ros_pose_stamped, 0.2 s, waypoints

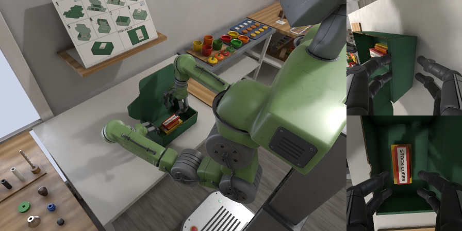R 497 -28 915, 4 15 -99, 100 0 4, 49, tips 18 -32 146, 18 32 146, -18 33 146, -18 -33 146. L 474 149 870, 2 -69 -72, 0 72 -69, 45, tips 18 30 146, 18 -31 147, -18 -31 147, -18 30 147. Base. Camera -52 551 1703, 48 -50 -72, -70 -71 3
right_pose: {position: {x: 0.4969, y: -0.0276, z: 0.9148}, orientation: {x: -0.705, y: -0.705, z: -0.067, w: 0.037}}
right_gripper: {position: 0.0489}
right_thumb: {thumb_x: 0.0183, thumb_y: -0.0324, thumb_z: 0.1461}
right_index: {index_x: 0.0184, index_y: 0.0324, index_z: 0.1462}
right_middle: {middle_x: -0.0184, middle_y: 0.0329, middle_z: 0.1464}
right_ring: {ring_x: -0.0184, ring_y: -0.0327, ring_z: 0.1462}
left_pose: {position: {x: 0.4737, y: 0.1486, z: 0.8696}, orientation: {x: -0.006, y: 0.928, z: -0.372, w: 0.009}}
left_gripper: {position: 0.0452}
left_thumb: {thumb_x: 0.0184, thumb_y: 0.0302, thumb_z: 0.1464}
left_index: {index_x: 0.0184, index_y: -0.0311, index_z: 0.1468}
left_middle: {middle_x: -0.0184, middle_y: -0.0309, middle_z: 0.1469}
left_ring: {ring_x: -0.0184, ring_y: 0.0300, ring_z: 0.1465}
base: {forward: 0.0000, left: 0.0000, turn_left: 0.000}

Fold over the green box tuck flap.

right_pose: {position: {x: 0.4993, y: -0.0691, z: 0.9453}, orientation: {x: -0.695, y: -0.695, z: -0.158, w: 0.095}}
right_thumb: {thumb_x: 0.0183, thumb_y: -0.0318, thumb_z: 0.1461}
right_index: {index_x: 0.0184, index_y: 0.0318, index_z: 0.1462}
right_middle: {middle_x: -0.0184, middle_y: 0.0323, middle_z: 0.1463}
right_ring: {ring_x: -0.0184, ring_y: -0.0330, ring_z: 0.1462}
left_pose: {position: {x: 0.4709, y: 0.1477, z: 0.8592}, orientation: {x: -0.008, y: 0.933, z: -0.359, w: 0.003}}
left_gripper: {position: 0.0297}
left_index: {index_x: 0.0184, index_y: -0.0138, index_z: 0.1444}
left_middle: {middle_x: -0.0184, middle_y: -0.0188, middle_z: 0.1450}
left_ring: {ring_x: -0.0184, ring_y: 0.0308, ring_z: 0.1466}
base: {forward: 0.0001, left: 0.0000, turn_left: 0.000}
